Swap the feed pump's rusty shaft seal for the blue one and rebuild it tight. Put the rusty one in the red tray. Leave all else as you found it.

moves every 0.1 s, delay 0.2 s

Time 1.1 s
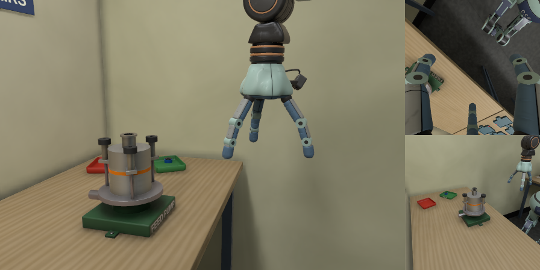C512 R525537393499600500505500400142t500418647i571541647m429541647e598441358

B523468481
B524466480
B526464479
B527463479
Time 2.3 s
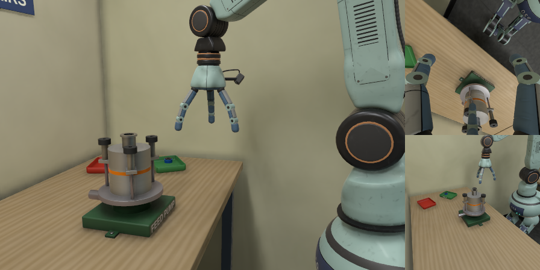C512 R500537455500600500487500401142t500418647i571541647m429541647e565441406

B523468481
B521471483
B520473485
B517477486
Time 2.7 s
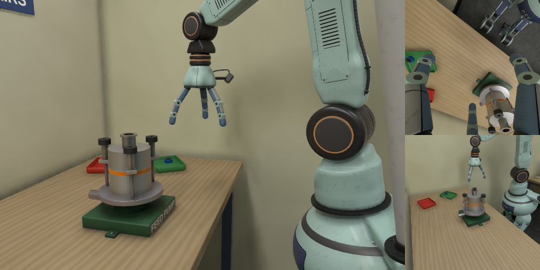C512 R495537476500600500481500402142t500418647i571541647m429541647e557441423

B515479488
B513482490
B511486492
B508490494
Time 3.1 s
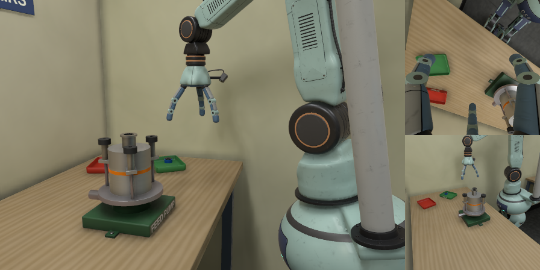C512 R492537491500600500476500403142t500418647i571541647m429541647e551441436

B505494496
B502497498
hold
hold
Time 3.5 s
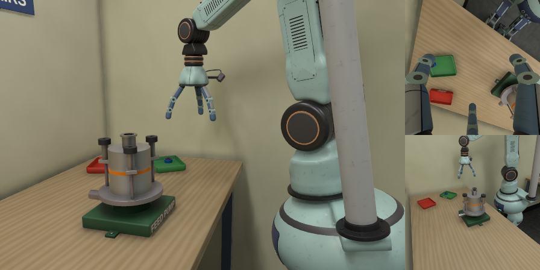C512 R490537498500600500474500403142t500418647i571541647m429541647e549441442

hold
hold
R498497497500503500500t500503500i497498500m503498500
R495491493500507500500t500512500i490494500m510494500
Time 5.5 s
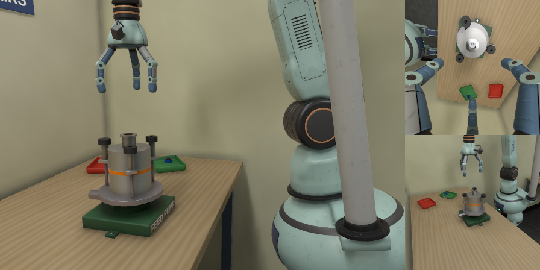C512 R452512438500600501418500558117t500433646i557533647m443533647e539443442

R482501473500525501500
R487501481500518501500
R492500489499510501500
R496500494499505500500
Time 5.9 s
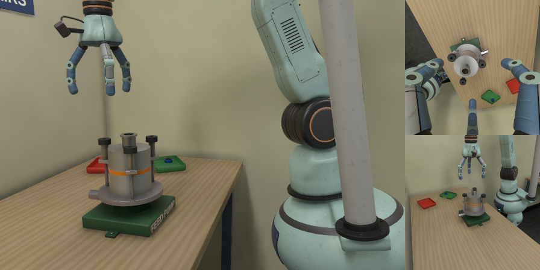C512 R442512422501600501456500590117t500433646i557533647m443533647e528448439

hold
hold
hold
hold
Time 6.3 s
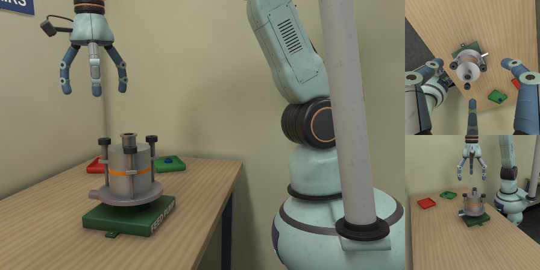C512 R440512419500600500465500594117t500433646i557533647m443533647e525449437

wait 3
R500501501500502500500t500514501i491494500m509494500
R500503502500506500500
R499506504500515500500t500511500i491494500m509494500
R499509507500525500500i490495500m510495500
R499513511501535500500i490495500m510495500
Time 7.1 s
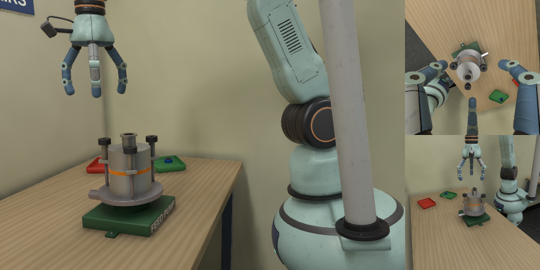C512 R440513419500600500469500595100t500444647i551529647m449529647e525449438

R499516513501543500500t500503500i490495500m510495500
R498517514500547501500t500506500i490494500m510494500
R498518514500548501500t500509500i490494500m510494500
R499517513501546500500t500511500i489494500m511494500
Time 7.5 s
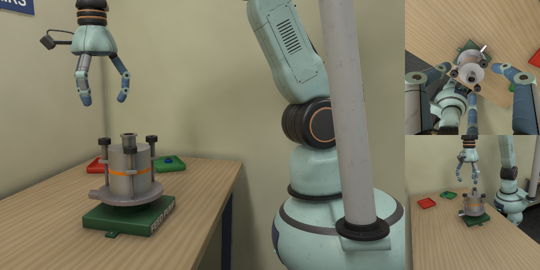C512 R439518423500600500518500598080t500448647i540523647m460523647e525449439

R499516512501544500500t500512500i489493500m511494500
R499514511500538500500t500512500i495497500m505497500
R499511509500531500500t500513500i495497500m505497500
R499508506500523500500t500504499i493496498m507496498
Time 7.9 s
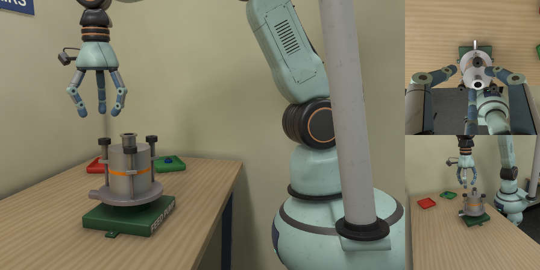C512 R439526429500600500578500563053t500461647i528516647m472516647e524449440

R500506504500516500500t500513495i479488491m520488491
R500504503501509500500t500506498i493496497m507496497
R499501501501504500500t500513496i488493494m512493494
Rt500496503i511506505m489506505
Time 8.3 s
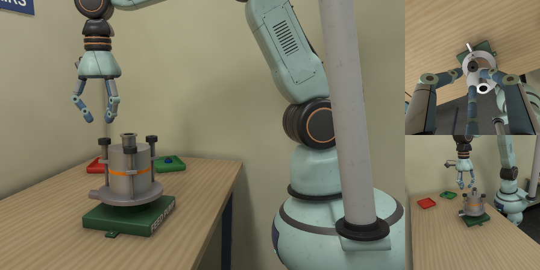C512 R438530432500600500595500530029t500473645i517510645m483510645e524449441

R500500500
hold
Ri505503501
hold
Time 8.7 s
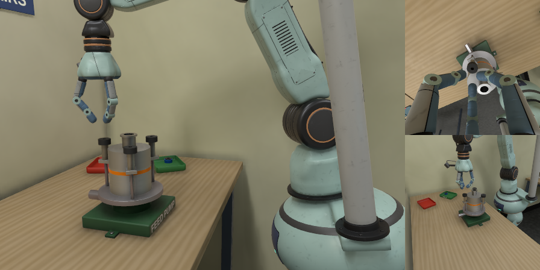C512 R438530433500600500596500526027t500476646i518510645m482510645e523450441

hold
hold
R500501500
R500503500
R500508500
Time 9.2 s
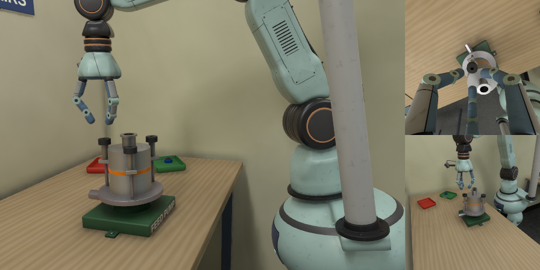C512 R438530433500600500596500527036t500474647i523513646m477513647e523450441

R500512500
R500514500
R500516500
R500516500
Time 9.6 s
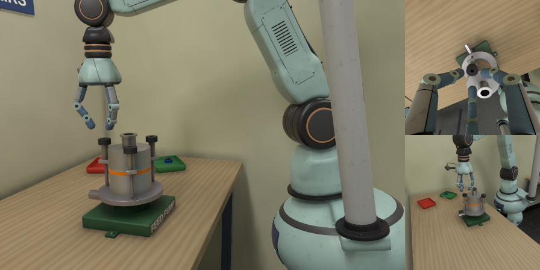C512 R438534433500600500596500527036t500474647i523513646m477513647e523450441

R500515499500501501500
R500512499
R501508500
R500505500
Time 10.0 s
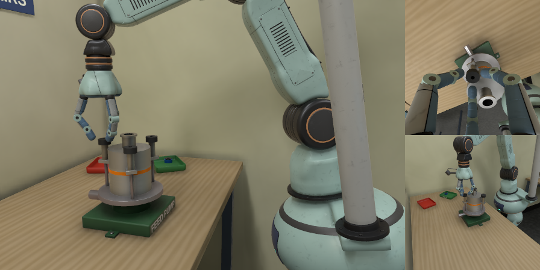C512 R438541432499600500597500526036t500474647i523513646m477513647e521451440

hold
R500501500
Rt500506500i496498500m505497500
hold
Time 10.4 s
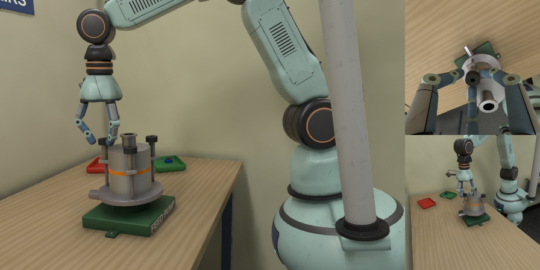C512 R438543432499600500597501526036t500474647i523513646m477513647e521451440

Rt500506500i496498500m505497500
Rt500506500i496498500m505497500
Rt500501500i496498500m503498500
Rt500504498i496498498m505497497
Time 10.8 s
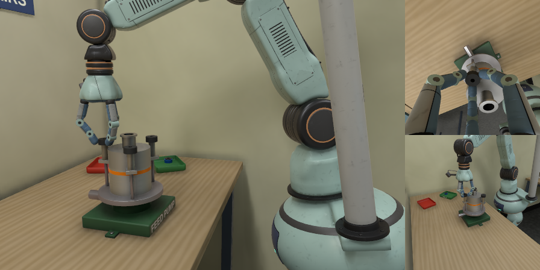C512 R438543432499600500597501526026t500480647i519511647m482510647e521451440

Rt500510495i488493494m513493493
Rt500516492i482489489m520489488
Rt500517492i480489489m521488488
Ri481489489
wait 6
R500499500500485500500t500520490i477487485m524485484
R500498500500469500500t500520489i475486484m525484483
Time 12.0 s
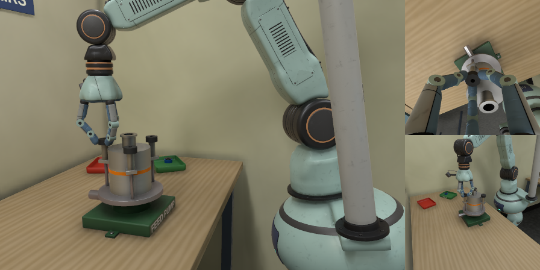C512 R438543432499600500597501526022t500482646i517510646m484510646e521451440

R500498500500456500500
R501498500500446500500t500520489m526484482
R501498500500441499500
R501499500500440500500
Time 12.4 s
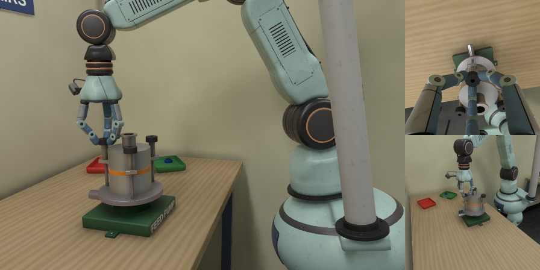C512 R438543432499600500579500562022t500482646i517510646m483509646e521451440

R501498500499442500500
R501498500499441500500
R500498500500440500500
R501498500500440500500i477485485m527486482
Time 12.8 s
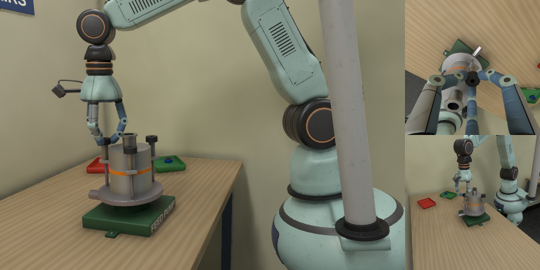C512 R438543432500600500502500600022t500482646i516510646m483509646e521451440

R500498500500442500500
R500498501500442500500
R500498501500442500500
R500498500500441500500
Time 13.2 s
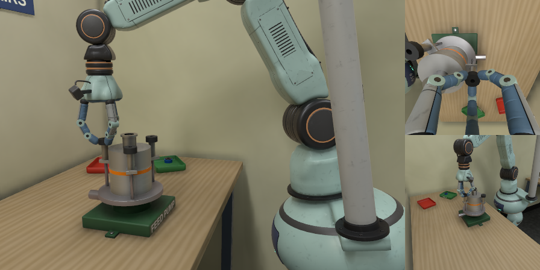C512 R438543432500600500422500563022t500482646i517510646m483509646e521451440

R500498500500441500500
R500498500500440500500
R499498500500441500500
R499498500500442500500
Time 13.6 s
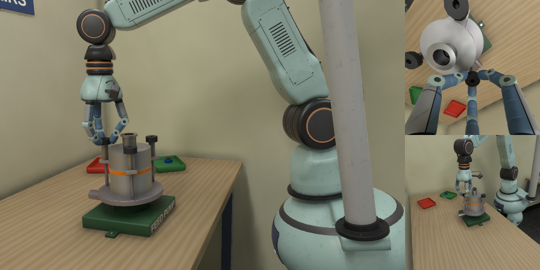C512 R438543432500600500402500479022t500482646i517510646m483509646e521451440

R499498500500442500500
R499498500500441499500
R499498500500440499500
R500498500499442500500
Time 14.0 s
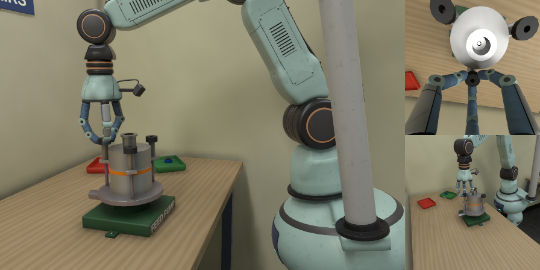C512 R438543432499600500454500411022t500482646i517509646m483509646e521451440

R500498500499441500500
R500498499500441500500
R500498499500440501500
R500498499500441501500t500516492i481489489m521489488
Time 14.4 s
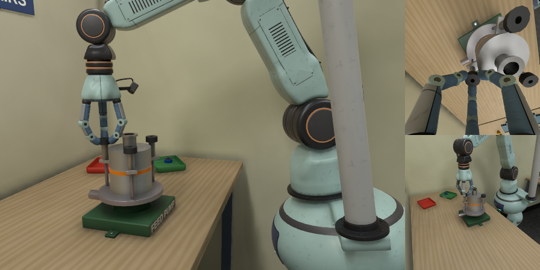C512 R438543433500600500540500408022t500482646i517510646m483509646e520451441

R500498499500448500500t500506498i493496497m507496497
R500498499500457500500t500499500i501501500m499500500
R500498500500474500500t500497500i502501500m497501500
R501498500500491500500t500495499i504502499m496502499
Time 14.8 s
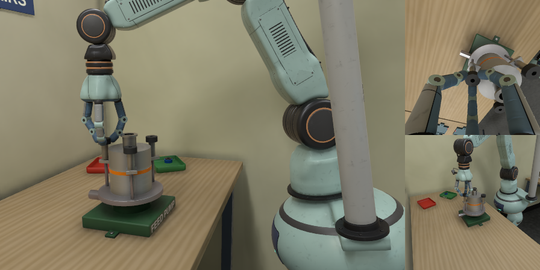C512 R438543433500600500595500470023t500481646i518510646m483510647e521451440

R501496500500514500500t500493500i505503500m495503500
R500494500500534500500t500495500i503502500m496503500
R500495500500548500500
R500498500500555500500
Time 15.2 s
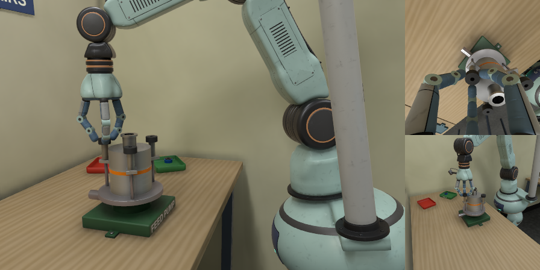C512 R438541432499600500599501484033t500476646i522512646m479511646e521451440

R500500500500557500500
R500501500500558500500
R500501500500560500500
R500500500500558500500
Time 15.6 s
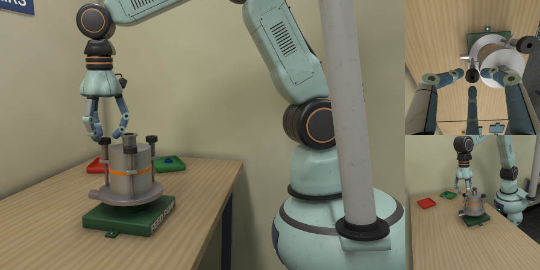C512 R438540432499600500559500419037t500473646i523513646m477513647e522450441

R500500500500560500500
R500500500500560500500
R500500500500559500500
R500500500500558500500
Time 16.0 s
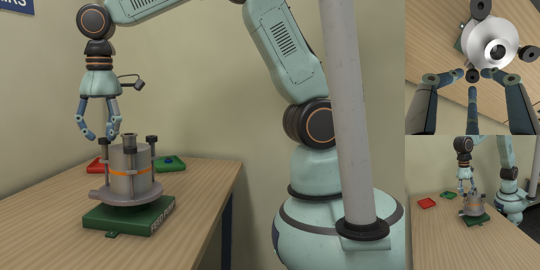C512 R438540432500600500473500404037t500473646i523513646m476513647e521451441

R500500500500559500500
R500500500500558500500
R500500500500560500500
R500500500500558500500
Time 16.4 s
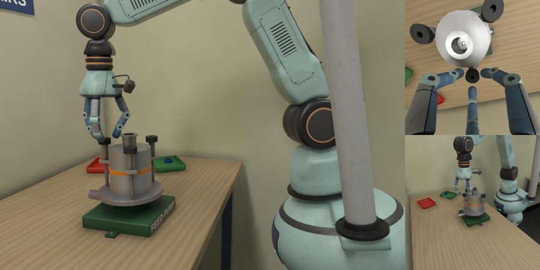C512 R438540432500600500408500460037t500473646i523513646m476513647e521451441

R500500500500559500500
R500500500500559500500
R500500500500559500500
R500500500500558500500
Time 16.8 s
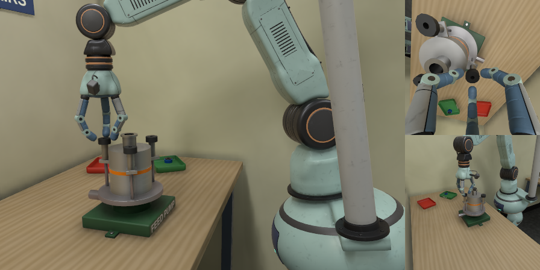C512 R438540432500600500412500547037t500473646i523513646m476513647e521451441

R500500500500559500500
R500500500500559500500
R500500500501559500500
R500500500501559500500
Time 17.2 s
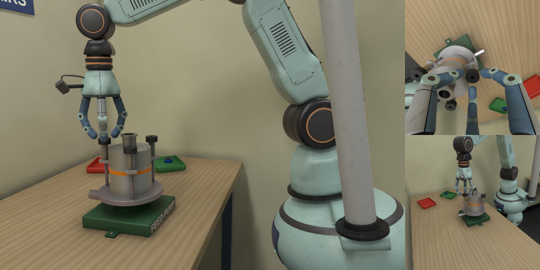C512 R438540432500600500482500598037t500473646i523513646m476513647e521451441

R500500500500558500500
R500501500500558500500
R500503500500548500500
R500506499501538500500t500505500i497498500m504498500
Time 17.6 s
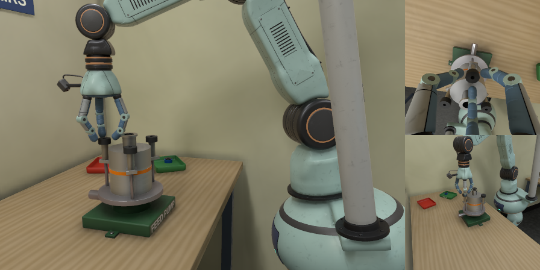C512 R438540432500600500565500576037t500473646i523513646m477514647e521451441

R500505500501523500500
R500503500500510501500t500505500i497498500m504498500
Rt500505500i497498500m504497500
Rt500505500i497498500m504497500
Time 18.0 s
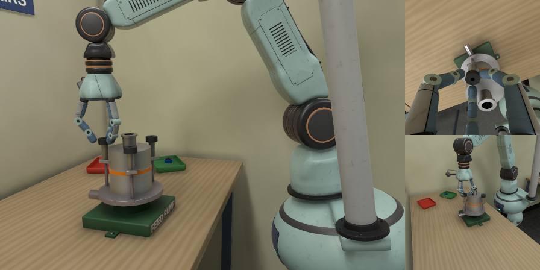C512 R438542432500600500596500528031t500477646i521512646m479512646e521451440

Rt500499500i497498500m504497500
Rt500502499i499500500m502499499
Rt500510496i490495495m511494494
Rt500518492i480489489m520488488
Rt500522489i475486484m526485483
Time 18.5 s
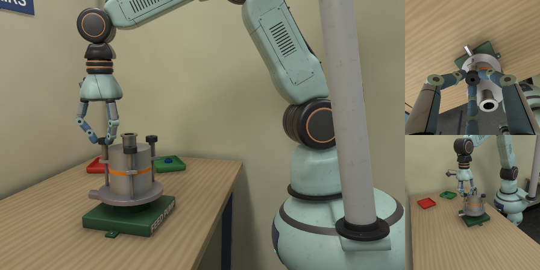C512 R438542432499600500596501526024t500480647i518510646m483510647e521451441

R500500501t500521489
Rt500515493i482489490m519490490
Rt500516492i481488488m520489488
Rt500518490i478487486m523488486
Rt500520489i476485484m525486484
R500500501500493499500t500519490i478486486m524487485
R500500501500479499500t500518491i479487487m522488486
R500500501500463500500t500517492i480487488m522489487
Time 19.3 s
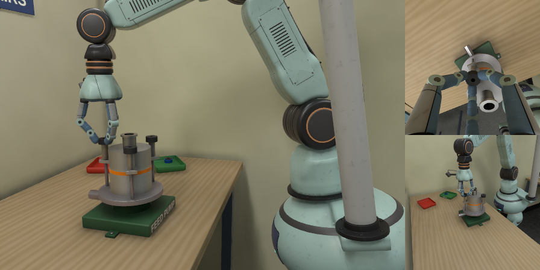C512 R438542432499600500596501528022t500482646i517510646m483509646e521451440

R500500501500450500500t500516492i481487488m521489488
R500500501500444500500m521490488
R500500501500441500500i481488489
R500500501500440500500
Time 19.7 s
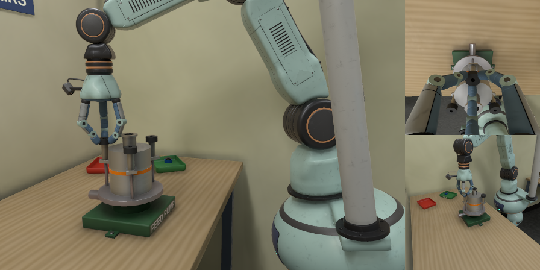C512 R438542432500600500563500577022t500482646i517510646m483509646e521451440

R499500501499440500500
R499500501499441500500
R499500501500440500500t500515492i482488489
R499500500500441500500m520491489
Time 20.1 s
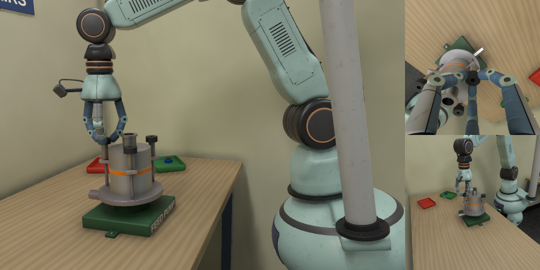C512 R439542432500600500479500598022t500482646i517510646m483509646e521451440

R499500500500440500500
R499500500500440500500t500515493
R499500500500440500500
R499500500499441500500
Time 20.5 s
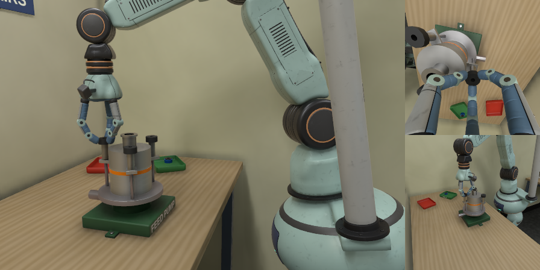C512 R439542433500600500411500545022t500481646i517509646m484509646e521451441

R499500499499440500500
R499500499500440500500
R500500499500441500500
R500500499500441500500
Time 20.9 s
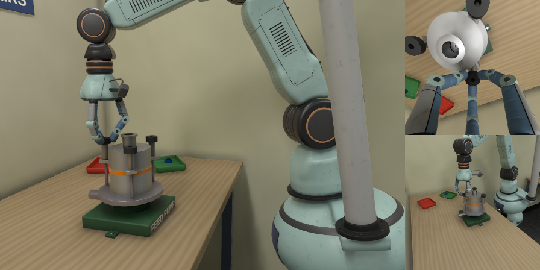C512 R438542433500600500409500458022t500481646i517509646m484509646e521451441

R500500499500441500500
R500500499500442500500
R500500499500441500500
R500500499500441500500
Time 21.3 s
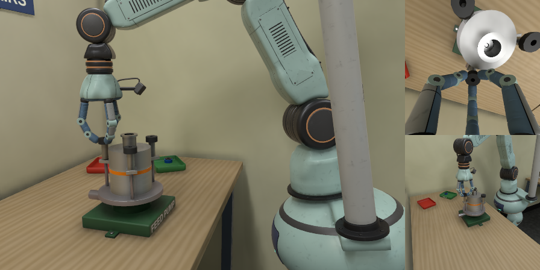C512 R438542433500600500475500403022t500481646i517509646m484509646e521451441

R500500500500440500500
R501500500500442500500
R501500500500441500500
R500500500500444500500t500508496i491494495m510495495
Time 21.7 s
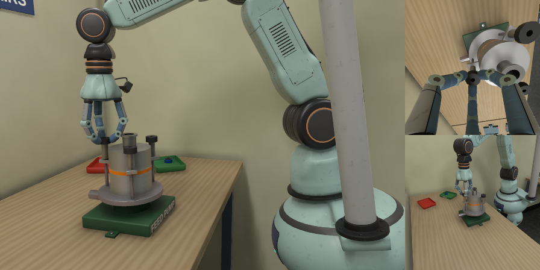C512 R438542432499600500560500420022t500481646i517509646m484509646e521451440

R500500500500452500500t500501500i500500501m501500500
R500500500500466500500t500498500i502501500m498501500
R500500500500481500500t500496500i503502500m497502500
R500499500500503500500t500494500i505502500m495503500
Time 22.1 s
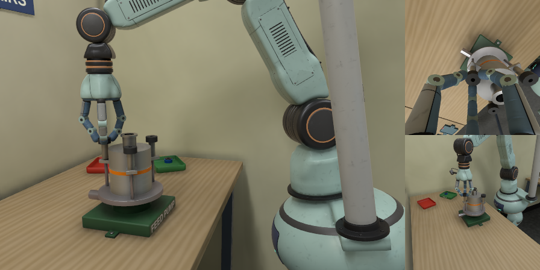C512 R438542432499600500599501484025t500480646i518510646m482510646e521451440

R500495501500524500500t500494500i505503500m495504500
R500493501500541500500i502501500m497502500
R500496500500552500500t500499500i501501500
R500499499500558500500
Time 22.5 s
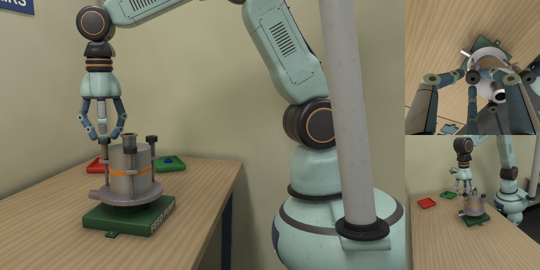C512 R438541433499600500595501469036t500474646i523513646m477513646e521451441

R500501500500558500500
R500501500500559500500
R500500500500560500500
R500500500500559499500
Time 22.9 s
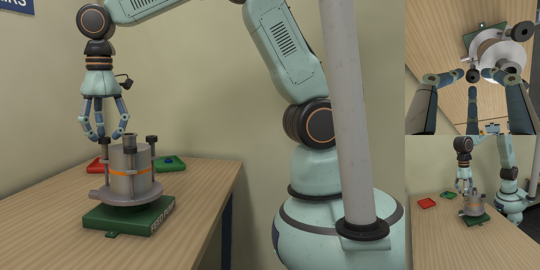C512 R438540433499600500539500408037t500474646i523513646m477513646e521451441

R500500500500558500500
R500500500500559500500
R501500500500559500500
R500500500500559500500
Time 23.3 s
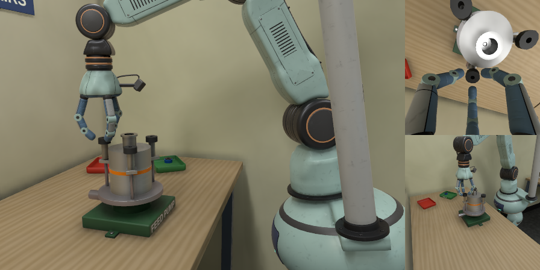C512 R438540432499600500452500412037t500474646i523513646m477513646e521451441

R500500500500559500500
R500500500500559500500
R500500500500559500500
R500500500500559500500
